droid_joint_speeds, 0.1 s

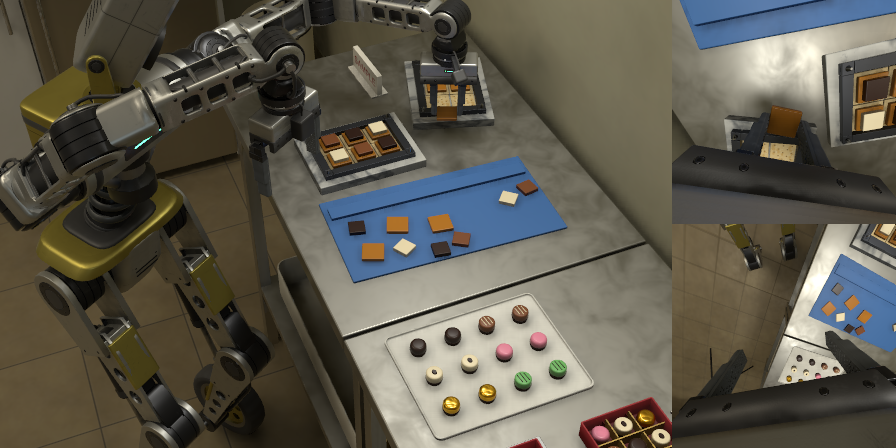R joints 136 4 -105 70 136 -97 63, 403 22 315, 0 0 -100, 0 100 0, 110. L joints 46 86 -39 84 87 -97 118, 370 554 75, 0 -1 -100, -86 -52 0, 40. Torso joints 398. Base. Camera 1203 -876 1329, -45 57 -69, 81 59 -4

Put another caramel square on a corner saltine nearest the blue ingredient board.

[0.00, 0.00, 0.00, 0.00, 0.00, 0.00, 0.00, 0.00, -0.27, 0.58, -0.27, -0.18, 0.50, 0.47, -0.30, 0.67, 0.000, 0.000, 0.000, 0.00]
